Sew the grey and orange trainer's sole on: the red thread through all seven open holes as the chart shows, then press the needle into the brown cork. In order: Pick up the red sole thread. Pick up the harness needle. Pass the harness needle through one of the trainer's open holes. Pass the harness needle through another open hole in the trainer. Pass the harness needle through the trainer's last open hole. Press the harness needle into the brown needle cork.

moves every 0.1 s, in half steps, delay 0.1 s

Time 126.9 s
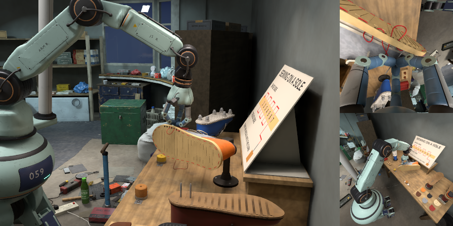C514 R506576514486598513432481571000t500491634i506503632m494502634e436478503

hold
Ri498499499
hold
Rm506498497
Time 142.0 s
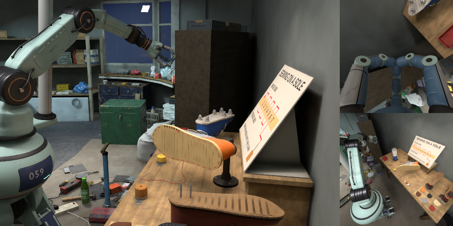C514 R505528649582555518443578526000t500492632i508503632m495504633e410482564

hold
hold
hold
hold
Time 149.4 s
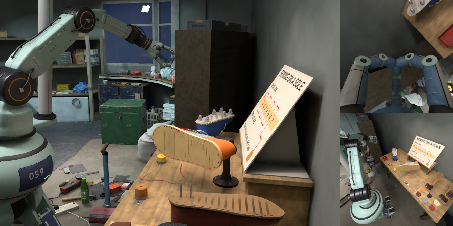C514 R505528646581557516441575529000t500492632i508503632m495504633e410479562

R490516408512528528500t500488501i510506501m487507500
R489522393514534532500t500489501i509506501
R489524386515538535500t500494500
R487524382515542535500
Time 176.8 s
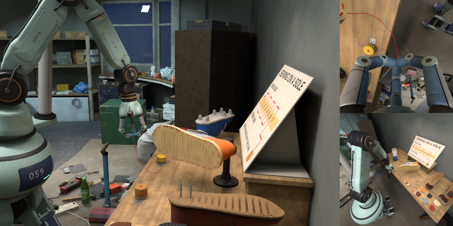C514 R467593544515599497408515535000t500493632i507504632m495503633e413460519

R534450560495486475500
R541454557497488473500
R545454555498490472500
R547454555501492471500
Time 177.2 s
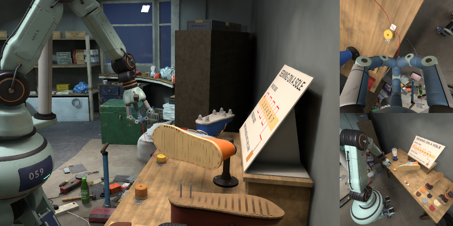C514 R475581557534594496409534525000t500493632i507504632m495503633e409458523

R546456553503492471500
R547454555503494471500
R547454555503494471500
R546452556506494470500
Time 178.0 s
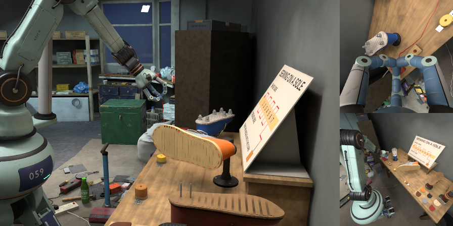C514 R495559581570571507430568521000t500493632i507504632m495503633e407459529

R527448563515492474500
R525448559516492477500
R519454550511492484500
R514464539506496492500
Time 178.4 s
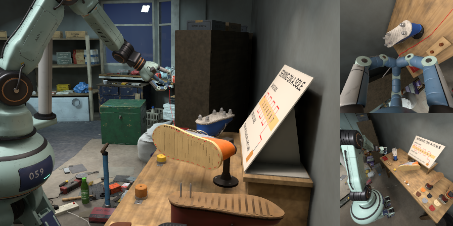C514 R501548595581556518441576525000t500493632i507504632m495503633e406459532

R510482521
hold
R500500500
hold
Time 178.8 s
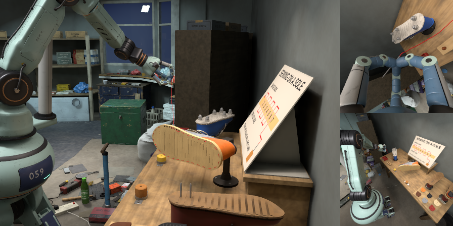C514 R503544599581554520442577526000t500493632i507504632m495503633e407460533

hold
hold
hold
hold
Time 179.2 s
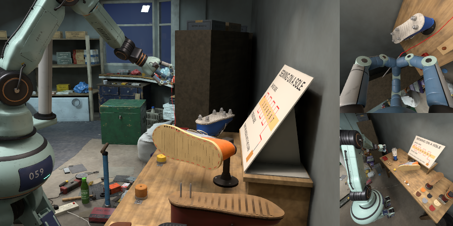C514 R503544598582554520442577526000t500493632i507504632m495503633e407460533

hold
hold
hold
hold
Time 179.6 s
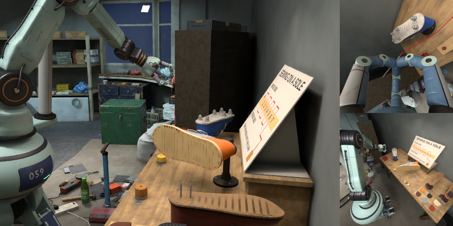C514 R503544598582554520442577526000t500493632i507504632m495503633e407460533

hold
hold
hold
R500498507
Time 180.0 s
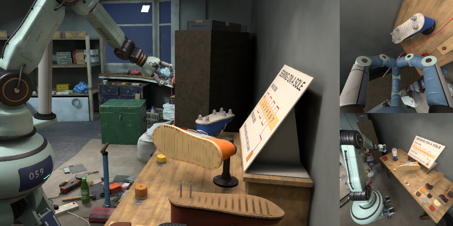C514 R503544598582554520442577526000t500493632i507504632m495503633e407460533

R501494513
R501494516
R500496514
R500494514
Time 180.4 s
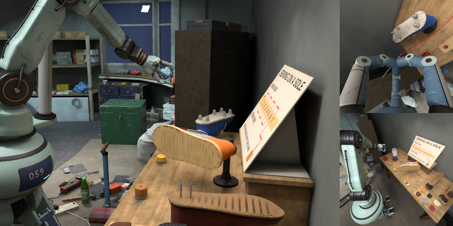C514 R503543601581554520442577526000t500493632i507504632m495503633e407460534

R501494516501500498500
R501494516
R500494514
R500494514
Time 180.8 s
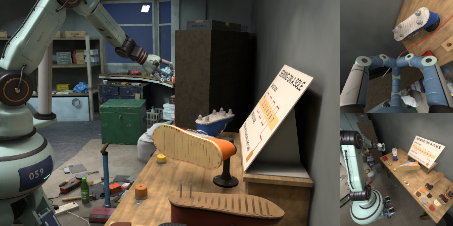C514 R503542605582554520443578526000t500493632i507504632m495503633e407461536

R500496514
R500498510
hold
hold
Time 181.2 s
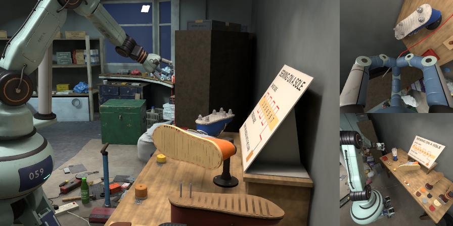C514 R503541607582554520443578526000t500493632i507504632m495503633e407462537

hold
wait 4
R500498507
R500496514
R499494516
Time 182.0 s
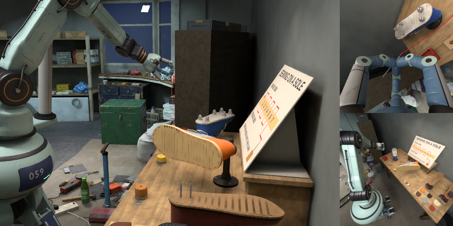C514 R503541608582554520443578526000t500493632i507504632m495503633e407462537

R499494516
R499494516
R500496517
R500496517
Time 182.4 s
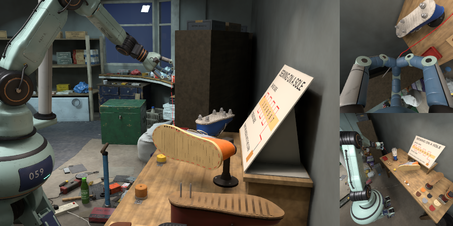C514 R503540612582554520443578526000t500493632i507504632m495503633e407463539

R500494514
R500494514
R500496514
R500496510
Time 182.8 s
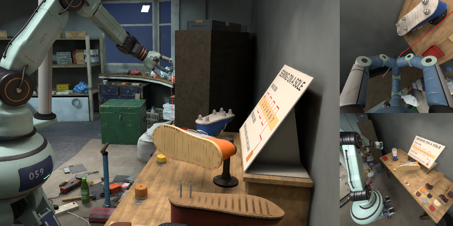C514 R503538615582554520443578526000t500493632i507504632m495503633e407464541

hold
hold
hold
R500498507
R499496512
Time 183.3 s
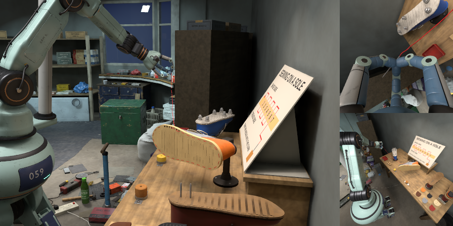C514 R503538616582554520443578526000t500493632i507504632m495503633e407464542

R500496514
R500496514
R500496514
R500494514
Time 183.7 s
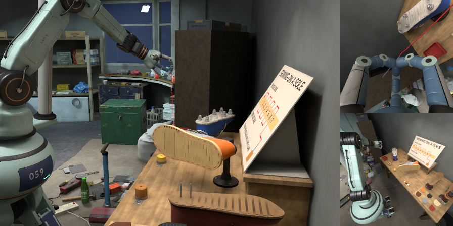C514 R503537619582554520442578526000t500493632i507504632m495503633e408465543

R500494514
R500496514
R500496514
R501494513
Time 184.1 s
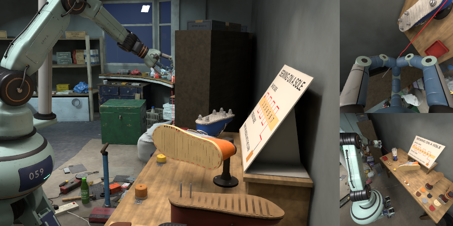C514 R503536622582554520443578526000t500493632i507504632m495503633e408466545

R500498507
hold
hold
R500498500
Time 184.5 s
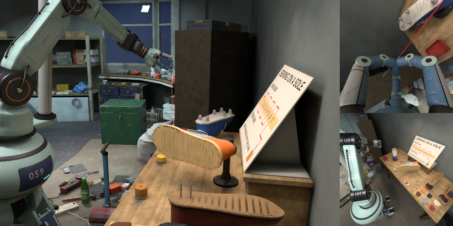C514 R503536623582554520443578526000t500493632i507504632m495503633e408466546

hold
hold
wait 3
R499498509
R499494516
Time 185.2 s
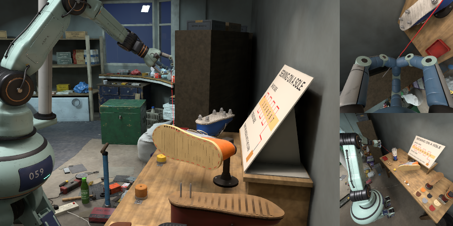C514 R503535623582554520443578526000t500493632i507504632m495503633e408466546

R500494522
R501494520
R499494519
R499494519
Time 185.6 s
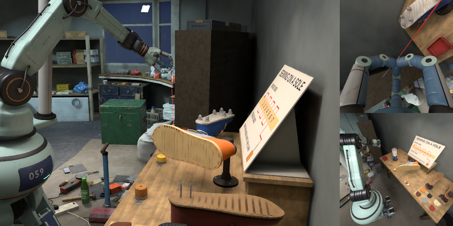C514 R503534628582554520443578526000t500493632i507504632m495503633e408468549

R500492522
R500492522
R499494519
R499494519
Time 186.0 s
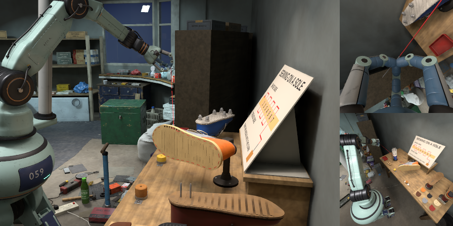C514 R503532632582554520442578526000t500493632i507504632m495503633e408470551

R499494519
R499494519
R499496512
R499498504
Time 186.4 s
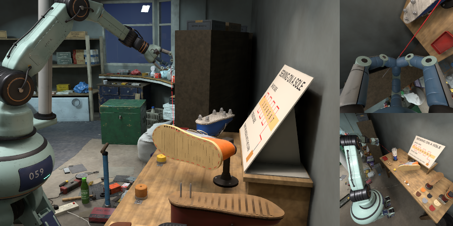C514 R503531636582554520442578526000t500493632i507504632m495503633e408471554

hold
hold
hold
R502498508
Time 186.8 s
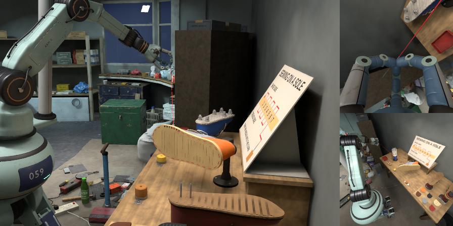C514 R502531636582554520443578526000t500493632i507504632m495503633e408471554

R500494517
R500494522
R499494519
R499494519
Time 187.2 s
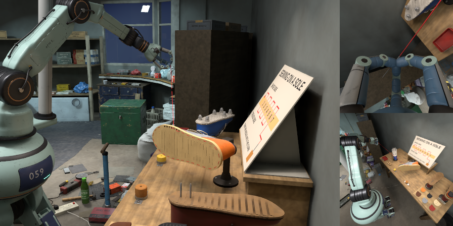C514 R503530640582554520442577526000t500493632i507504632m495503633e408473556

R499492519
R501494520
R500494522
R498494520
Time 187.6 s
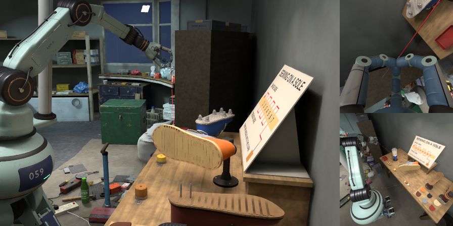C514 R503528645582554520442577526000t500493632i507504632m495503633e409476559

R499492519
R501492520
R499494519
R499496512
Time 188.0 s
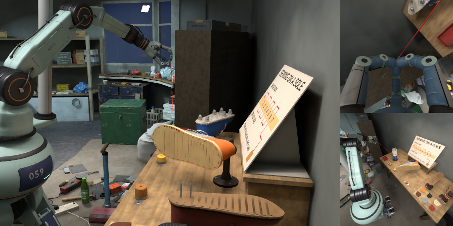C514 R502527649582554520442577526000t500493632i507504632m495503633e409479562

hold
hold
hold
R500498507
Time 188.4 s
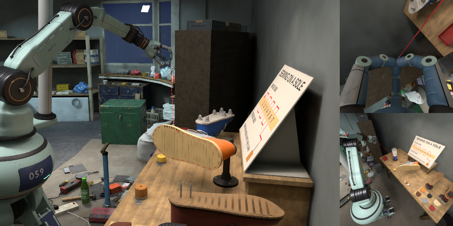C514 R502526649582554520443578526000t500493632i507504632m495503633e409479563

R501496513
R499496516
R499496516
R500496514
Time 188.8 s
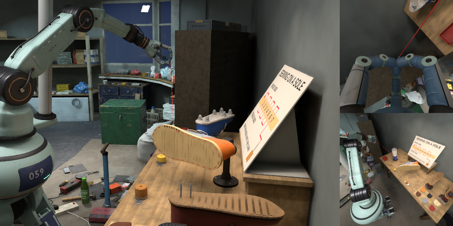C514 R502526652582554520442577526000t500493632i507504632m495503633e409481564

R500494514
R500494514
R501496516
R501496516
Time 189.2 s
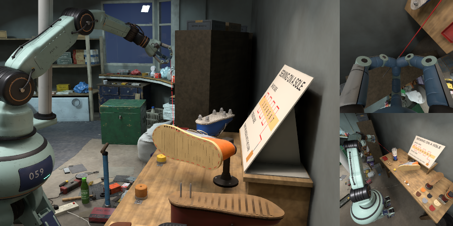C514 R502524655582554520442577526000t500493632i507504632m495503633e409485568

R500494514
R499496509
hold
R500500500
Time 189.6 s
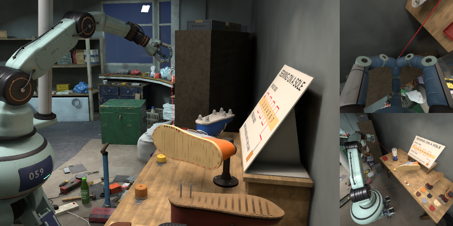C514 R502524657582554520442577526000t500493632i507504632m495503633e409487569

hold
hold
R499498504
R500496507
